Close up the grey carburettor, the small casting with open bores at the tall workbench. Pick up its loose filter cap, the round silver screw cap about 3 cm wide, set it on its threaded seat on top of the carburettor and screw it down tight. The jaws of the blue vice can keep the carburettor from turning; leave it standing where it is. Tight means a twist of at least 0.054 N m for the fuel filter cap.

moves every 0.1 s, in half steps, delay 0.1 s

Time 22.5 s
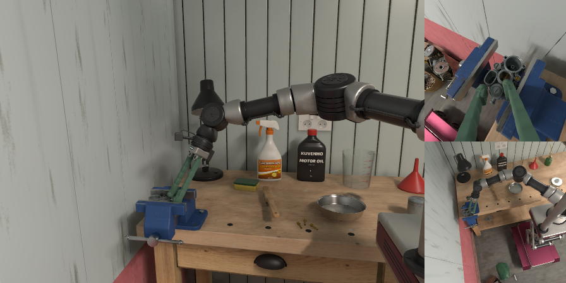C513 R471591469452585478453496588026e582517454

hold
hold
hold
hold
hold
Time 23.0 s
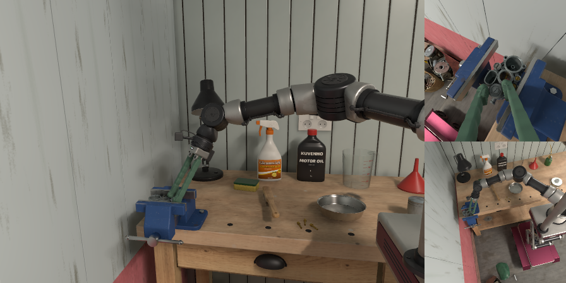C513 R471591469452585478453496588026e582517454

R499496496502500499500
R499494496504500499500
R501496498506500500500
R501498498509500501500
R501500498511500501500
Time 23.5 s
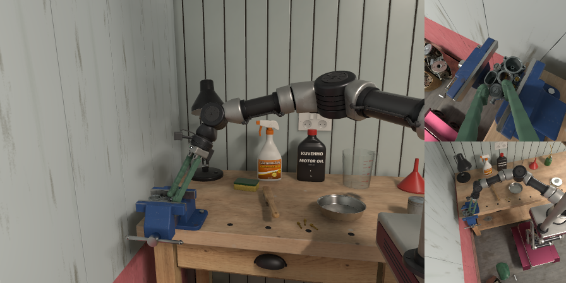C513 R471590469452585481453493588026e582516453

hold
R501500496504500499500
R499500498
hold
hold
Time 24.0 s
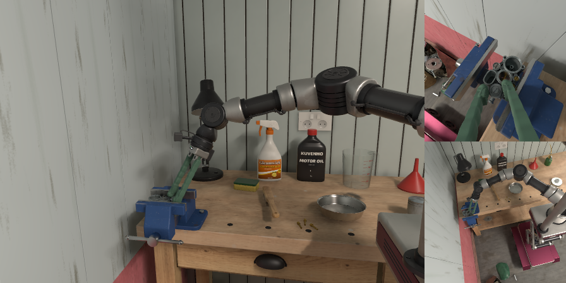C513 R471591469452586485453489588026e582513453

hold
hold
R501500498
hold
R501500496
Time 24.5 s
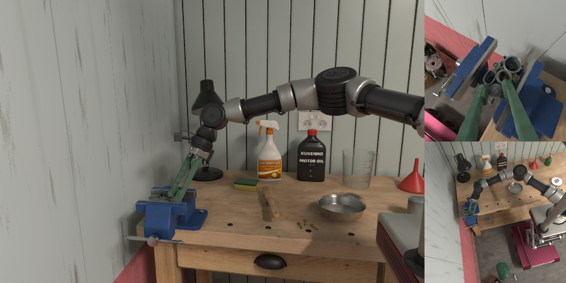C513 R471591469452586485453489588026e582513453

R501500496
R501500496
hold
hold
hold
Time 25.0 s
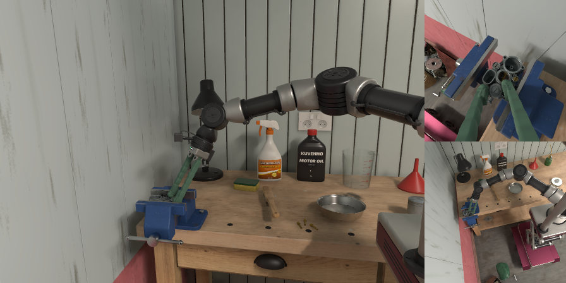C513 R471591469452586485453489588026e582513453

hold
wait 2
R499496496
R501496496
R501496496499502498500
R501498496499502496500
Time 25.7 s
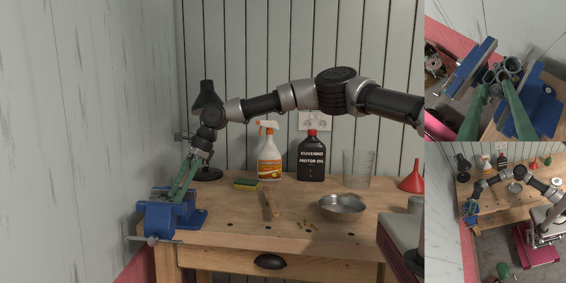C513 R471591469452586485453490588026e582513453

R500498494499502496500
R500500494499502496500
hold
hold
hold
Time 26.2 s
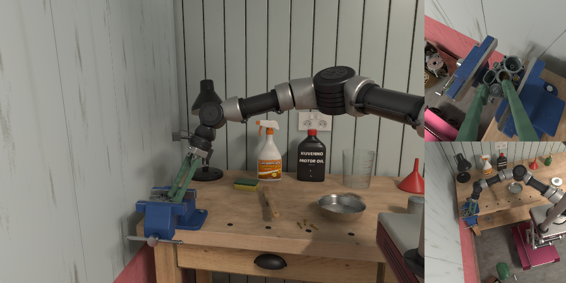C513 R471591469454587484455492589026e580513452

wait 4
R501500498
hold
hold
hold
R501498496500500500504
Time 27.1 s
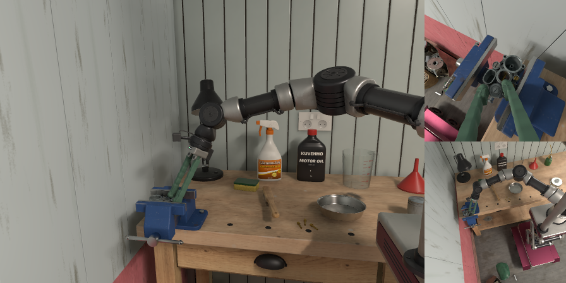C513 R471591469454587484455492589026e580513452

hold
hold
hold
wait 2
R499494496
R499490496
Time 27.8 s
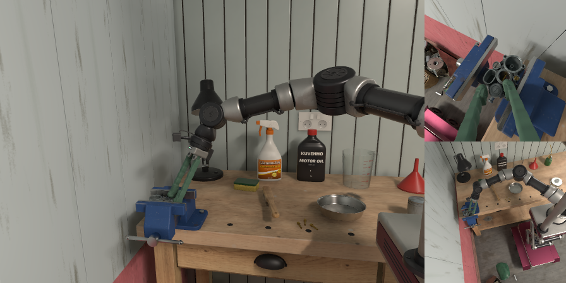C513 R471591469454587484455492589030e581513452

R501484496502498499500
R501480496507492496500
R501480496518474490500
R501486496529456485500e454514479
R501496498534446481500e448522472
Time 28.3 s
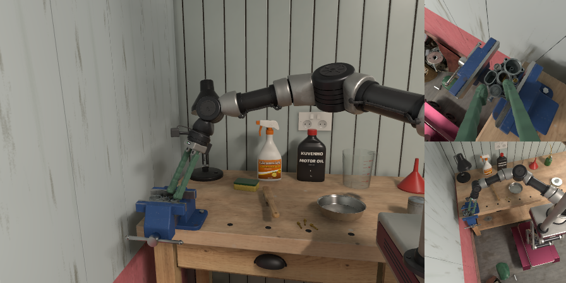C513 R471587469458590486446488583030e578511450

R501500498532442480500
R503500497528442481500
R503498497526440484500
R503498497523438485500
R503500497519438486500
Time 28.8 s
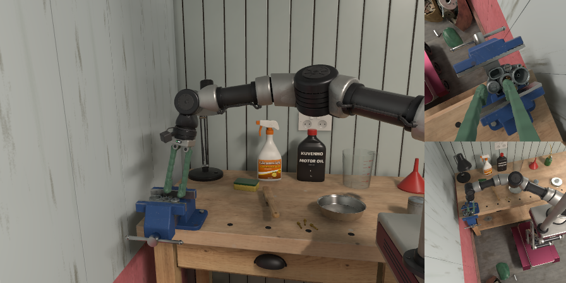C513 R471587469480598495409484539030e563512440

R503500495515436487500
R505500494513434488500
R505500494512436490500
R505498494510436491500
R503498495506440494500
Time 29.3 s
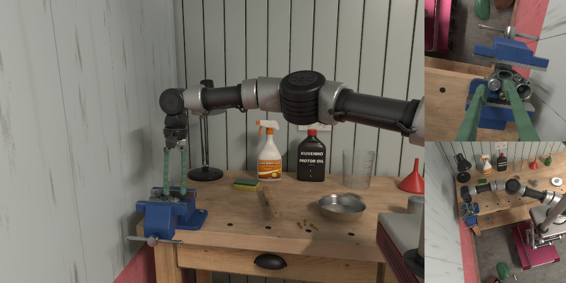C513 R472587469494600501403494478030e553516432

R503500495503448497500
R505500494502464499500
R505500496502478499500
R505498494502490499500
hold
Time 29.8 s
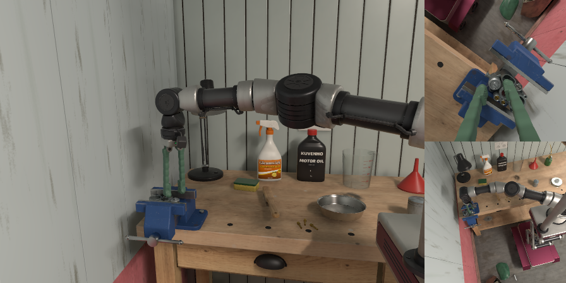C513 R472587469497600502420498441030e550517429

hold
R505500496500500500500
hold
hold
R503504495501500502481
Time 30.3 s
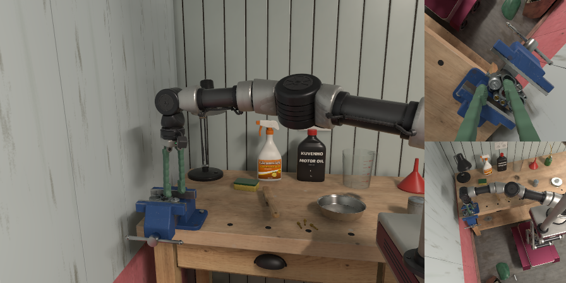C513 R472587469497600502420499439030e550517428

R504508499
R504508499
R503506495
R504504493
R505504494
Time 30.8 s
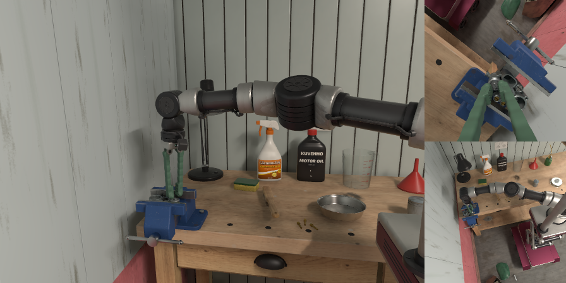C513 R471589470496600502420498439011e550518429

R503508497
R503516495
R502520493
R505526494500508500500
R505528494498542501500
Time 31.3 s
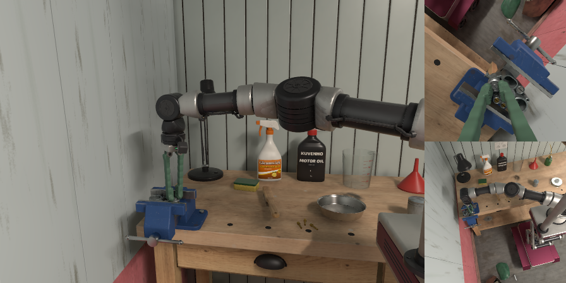C513 R471590470496600503420498440011e550519429

R505528494496580499500e504532505
R505528494496596499500e501532504
R506528492496600499500e504526505
R506528492496602501500e503522510
R503528491496602501500e502524506
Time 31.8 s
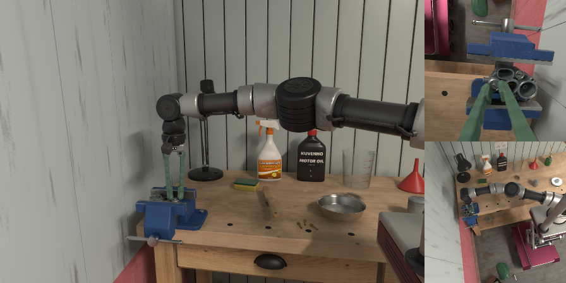C513 R472590470496600503400496503011e550519429

R503528491496602501500e502524508
R501528491494602502500
R501528489494602502500
R501528489496600501500
R498528488498600501500
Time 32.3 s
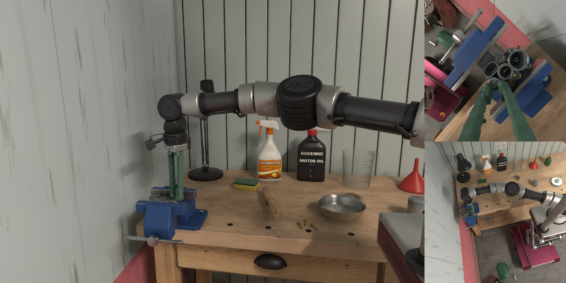C513 R473590470497600502445496583011e551518430

R498528488498602501500
R497526490496602501500
R497526490496602501500e495530504
R498526492496602501500e496534507
R500528494496596501500
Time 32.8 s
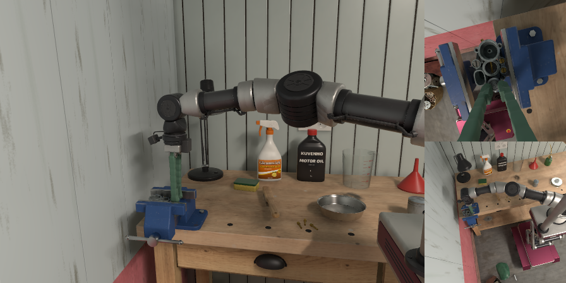C513 R473590469497600502535499594011e551517429

R501528496498562499500
hold
hold
hold
R503518495
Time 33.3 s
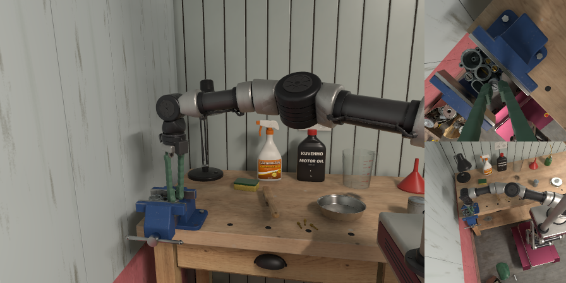C513 R472590469497600502573501569011e550517428

R504510493
R504502493
R504494493500494500500
R503492495502460499500
R502492499502422499500
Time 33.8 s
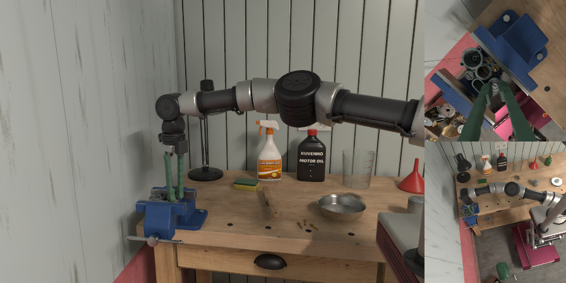C513 R472590468497600502569500573011e550516429

R504496499502404499500
R503498497504400499500
R505498496504400499500
R505500494504398499500
R503500497504400499500
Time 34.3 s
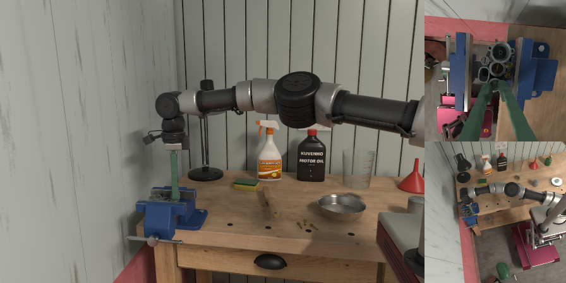C513 R472589469497600502485498599011e550517428

R503498497504400499500
R503500497504398499500
R501500498504400499500e500530506
R501500496504400499500
R503500495504400499500
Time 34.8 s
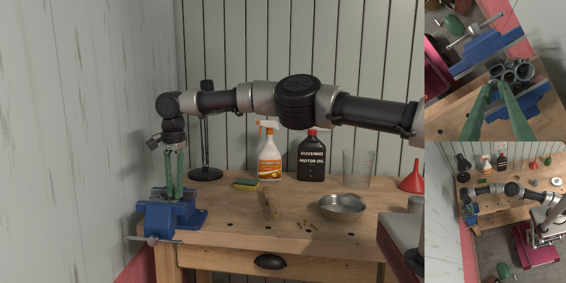C513 R472589470497600502411496546011e550518429

R503498495504400499500
R502498493504400499500
R500500494504400499500
R503500495504408499500
R502508493502442499500
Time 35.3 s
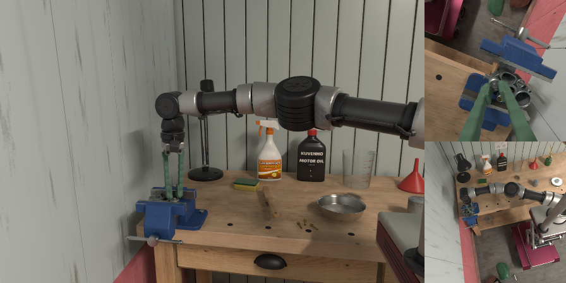C513 R471589470496600503414498448011e550519429

R503516495500478500500
R505522494
R505526494500508500500
R505528496498542501500
R507528496498580499500
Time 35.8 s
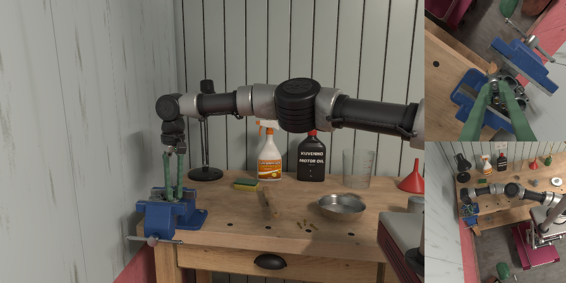C513 R471590470495600503413497451010e550520429

R506528494496600499500
R506528492496602501500e502530512
R506528492496602501500
R505528490494602502500
R503528491494602502500
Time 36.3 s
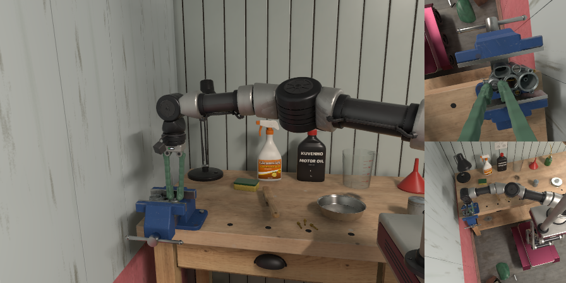C513 R472590470496600503405495531011e550520429

R503528491496602499500
R503528489496602499500
R500528487496602501500
R500528487496604501500
R498528488496604501500e503528510
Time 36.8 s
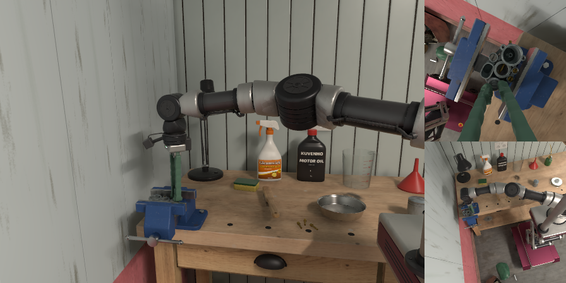C513 R473590470497600502470497595010e550518428

R499528490498604501500
R500528492496604501500
R500528492496604501500
R500528494496596499500
R501528496498562499500
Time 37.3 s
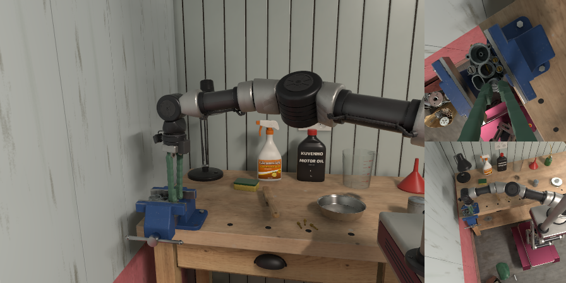C513 R472591469496600502566501575011e550517428

hold
hold
hold
R503520495
R504510493
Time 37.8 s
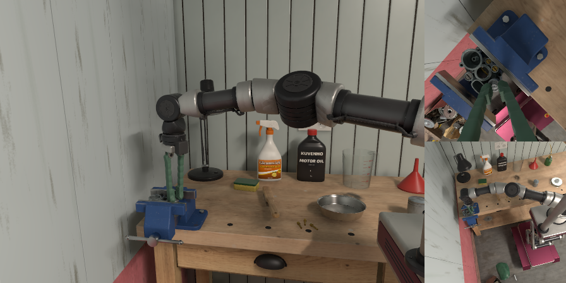C513 R472591469497600502573501569011e550517428

R504502493
R504494493500496500500
R505490494502460499500
R503492497502422499500
R503498497501406498500
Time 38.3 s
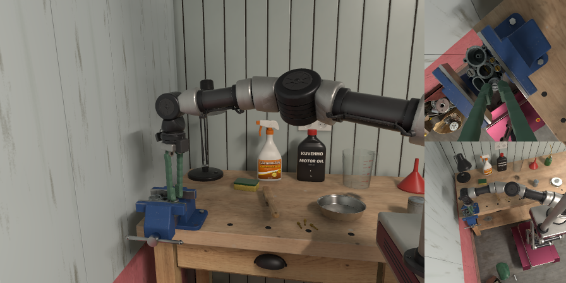C513 R472589469497600502557500582011e550515428

R503500497504402499500
R503498497504400499500
R504496499504398499500e499528504
R503500495504400499500
R503502497504402499500
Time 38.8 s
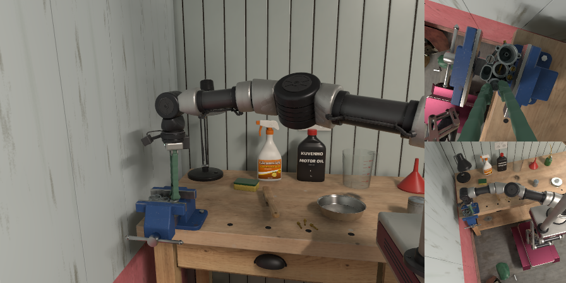C513 R472589469497600502468497595011e550517428

R503498497504400499500
R503498495504400499500
R503500495504398499500
R503500495504398499500
R503498495504402499500
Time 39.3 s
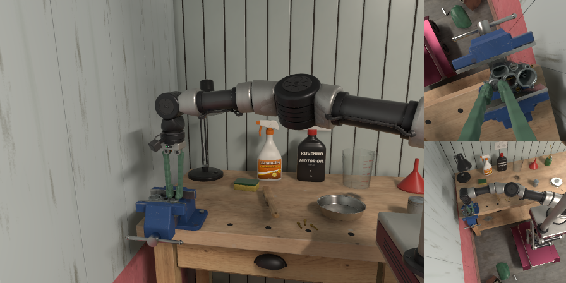C513 R471589470497600503402496519011e550518428

R500498494504400499500
R502500493504398499500
R502502493504406499500
R503506495502442499500
R503516495
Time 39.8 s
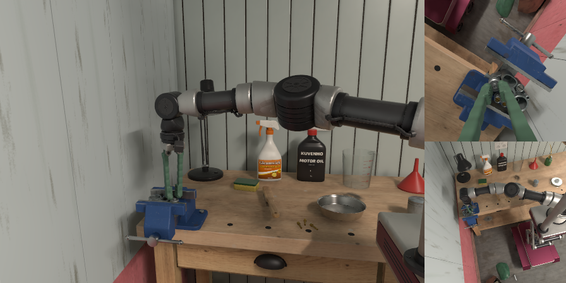C513 R471589470496600503417498444011e550518428

R505522494e499536509
R505526494500506500500
R505528494498542501500
R507528496496580501500
R506528494496600501500
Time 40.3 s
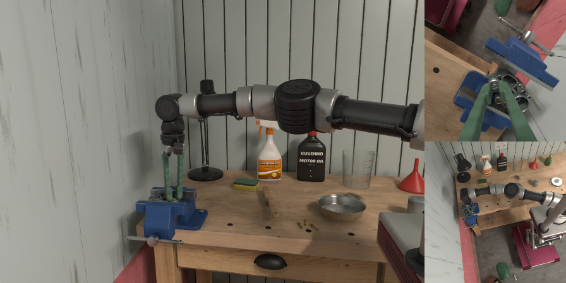C513 R471591470496600503406497467010e550520429

R506528494496604499500
R506528492496602499500
R506528492496604501500
R506528492494602502500
R503528491494604502500e499532509
